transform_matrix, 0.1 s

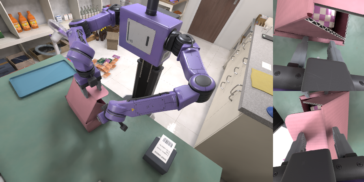R 523 48 1018, -7 1 -100, 99 -13 -8, 60. L 533 128 896, -7 -50 -86, -99 15 -1, 44. Base. Camera 745 414 1502, -58 -34 -74, -62 77 14
right matrix: 0.135 0.988 -0.074 0.523 0.991 -0.134 0.010 0.048 0.000 -0.075 -0.997 1.018; gripper: 0.060
left matrix: -0.131 -0.989 -0.068 0.533 -0.852 0.147 -0.502 0.128 0.506 -0.008 -0.862 0.896; gripper: 0.044
base: 0.000 0.000 0.000

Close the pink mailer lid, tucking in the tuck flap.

right matrix: 0.135 0.981 -0.136 0.528 0.991 -0.133 0.019 0.048 0.001 -0.138 -0.990 0.982; gripper: 0.059
left matrix: -0.130 -0.989 -0.071 0.533 -0.854 0.148 -0.499 0.128 0.504 -0.004 -0.864 0.893
